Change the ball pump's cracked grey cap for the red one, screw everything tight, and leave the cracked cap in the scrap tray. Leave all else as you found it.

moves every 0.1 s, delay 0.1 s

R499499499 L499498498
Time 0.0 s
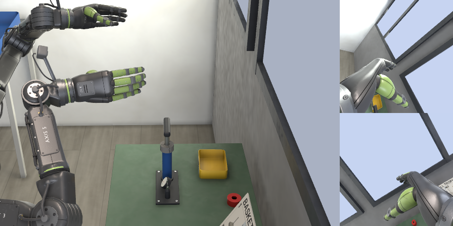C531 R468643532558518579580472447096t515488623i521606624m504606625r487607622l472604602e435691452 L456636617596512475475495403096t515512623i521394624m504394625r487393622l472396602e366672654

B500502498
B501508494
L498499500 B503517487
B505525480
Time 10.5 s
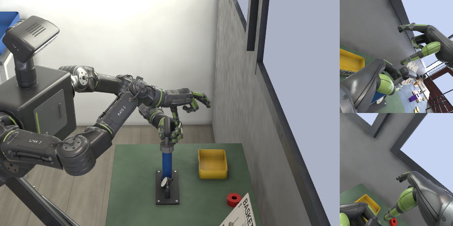C531 R516717605548587513584450523096t515488623i523606624m506606625r490540566l479539560e432704529 L496737600483500401401500517013t515468625i524440626m506440626r490460566l479461560e448751718

Lt502480491i498511495m499511494r500500497l500500497
Lt503474488i497514494m499513492l501500497
Lt503471488m499514493r500500497
Lt504466484i497517493m499516492r500500497l501499498
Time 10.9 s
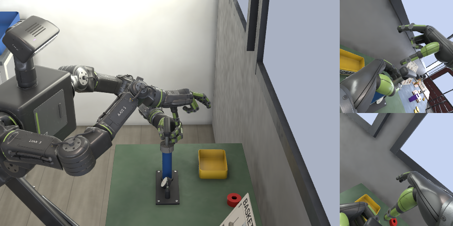C531 R516717605548587513584450523096t515488623i523606624m506606625r490540566l479539560e432705529 L496737600483500401401500517010t515467624i523442625m506442625r490460564l479461557e448751718

Lt505465483i497518492m500517491r500500497l501500498
Lt505464482i497519492m501518490r500500497l500500498
R496499503 Lr500500497l500500498
R490499509 Ll500500498
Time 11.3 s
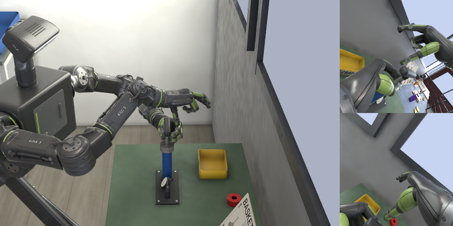C531 R516717605548587513584450523096t515488623i523606624m506606625r490540566l479539560e432705529 L496736600483500401401500517009t515466624i522442625m503442625r490460560l479460555e448751718

R482499512 Lm504519490r500499497l500499498
R474499511
R468499500e494496489
R462499487 Lm499517491r499499499l500499499
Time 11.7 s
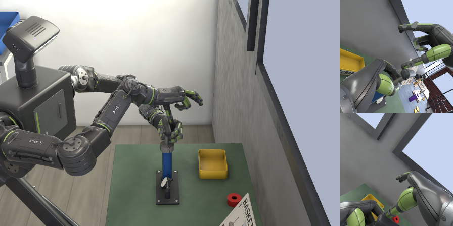C531 R508717609549586513583450523096t512494625i523606624m506606625r490540566l479539560e432705529 L496737600483500401401500517009t516467624i522443625m506442625r490459557l479459552e448751718

R469499471t502493498
R487498459
R510499460 Lt505463482m505518490r500498499l500500499
R529499471
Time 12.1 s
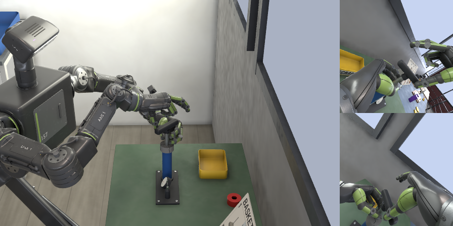C531 R499717596549586514583450522096t516487623i523606624m506606625r490540566l479539560e425705517 L496736600483500401401500517009t514467624i522442625m500442625r490458556l478458552e448751718

R538499490t499500500e507497510
R538499512
R526498530t499502501 Lt503464482m496517491
R507498541
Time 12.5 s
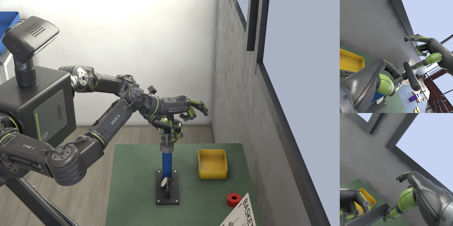C531 R515718595548587514584451523096t515486622i523606624m506606625r490540566l479539560e427705520 L496737600483500401401500517009t516466624i522442625m509442625r490457556l478458551e448751718

R485498538
R466498526e503496507
R459499506e494496489
R460499484
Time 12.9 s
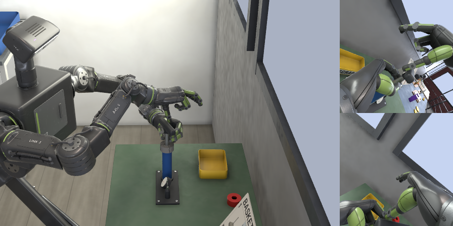C531 R507717609548587513583450523096t515489623i523606624m506606625r490540566l479539560e432704529 L496737600483500401401500517009t516466624i522442625m510442625r490457556l478458551e448751718

R473500468 Lm495518490
R494499458
R515499462
R532499475
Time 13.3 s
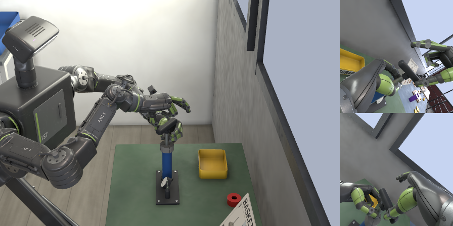C531 R500717595549586513583450522096t516488623i523606624m506606625r490540566l479539560e425705516 L496737600483500401401500517009t516467624i523443625m510442625r490457556l478458551e448751718

R539499496e510498514
R536499517e519495529
R521498533e520496533
R501499542e517497531 Li498517492m495519489
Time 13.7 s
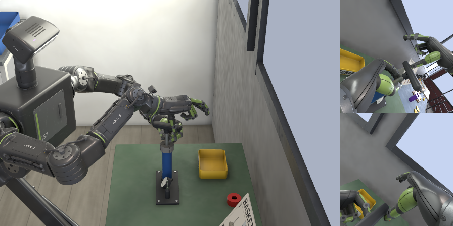C531 R515718596547587513584451523096t515487623i523606624m506606625r490540566l479539560e428705521 L496737600483500401401500517009t516467624i523443625m510442625r490457556l478458551e448751718

R480498537e510496520
R463499522e501496503
R458499500e492498485 Lt505464482i496517493m499518490
R463499478t501499500e485501473
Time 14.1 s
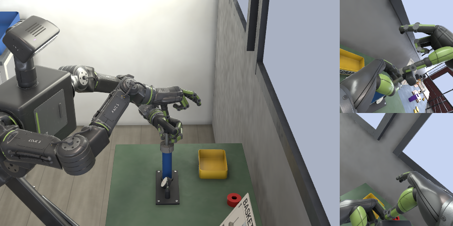C531 R506717609548587513583450523096t515489623i523606624m506606625r490540566l479539560e432704528 L496737600483500401401500517009t515466624i525443625m505442625r490457556l478458551e448751718

R478499464
R499499458 Lm495519489
R519499465
R535499480
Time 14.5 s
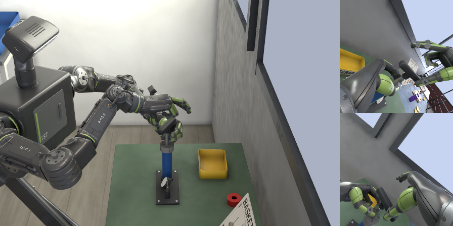C531 R501717594548586513583450522096t516487623i523606624m506606625r490540566l479539560e424705516 L496737600483500401401500517009t516466624i523442625m509442625r490457556l478458551e448751718

R539499502t499500500
R534499523
R517499537t499501500e520495534
R495498542e515493529
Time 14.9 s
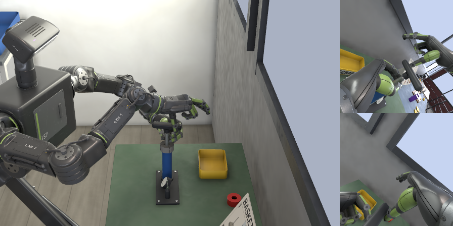C531 R516718598547587514584451523096t515487623i523606624m506606625r490540566l479539560e429706522 L496737600483500401401500517009t516466624i523442625m509442625r490457556l478458551e448751718

R475498533e506496513
R460499516t502501501e498497497
R459499494e490498481
R466499474e483503469
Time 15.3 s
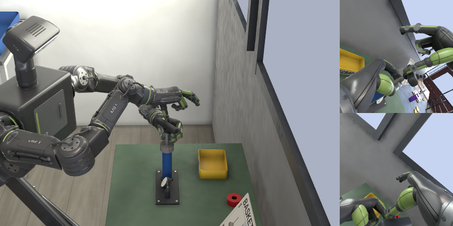C531 R505717609548586513583450523096t515489624i523606624m506606625r490540566l479539560e431704528 L496737600483500401401500517009t516466624i523442625m509442625r490457556l478458551e448751718

R483499462e480504467
R505499459t499498499e482505473
R524499469
R538499485 Lm496520488
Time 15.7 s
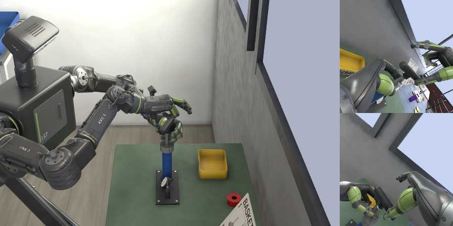C531 R502717593548586513584450522096t516488623i523606624m506606625r490540566l479539560e424705515 L496737600483500401401500517009t516466624i523442625m509442625r490457556l478458551e448751718

R539498507
R530499527t499501500
R511499538
R489498540e512494524 Lm498519489
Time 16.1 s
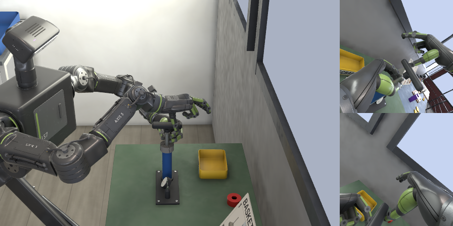C531 R516718599547587513584451523096t515487622i523606624m506606625r490540566l479539560e429706523 L496736600483500401401500517009t515466624i523442625m507442625r490457556l478458551e448751718

R471498530e504492510
R458498512e497497495
R460499489e489503478
R469499470500500500500e482503468
